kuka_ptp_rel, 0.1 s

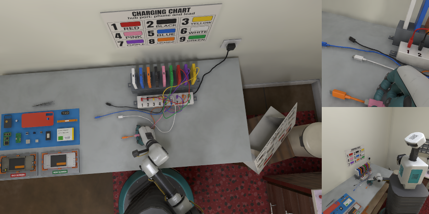R joints -13 4 105 2 -45 45, 422 -233 822, 28 39 -87, 84 -55 3, 2, tips 18 34 107, 18 58 108, 7 45 65, -10 42 58, -22 41 53. Torso joints 430. Base. Camera 283 -297 2091, 14 -10 -99, -63 -78 -1

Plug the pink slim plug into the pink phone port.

PTP_REL {A1 0.35, A2 -0.18, A3 -0.22, A4 -0.56, A5 -0.70, A6 -0.17}
GRIP(0.0)
SET_index({index_x -0.6, index_y 1.0, index_z 0.6})
SET_little({little_x 0.0, little_y -0.1, little_z 1.3})
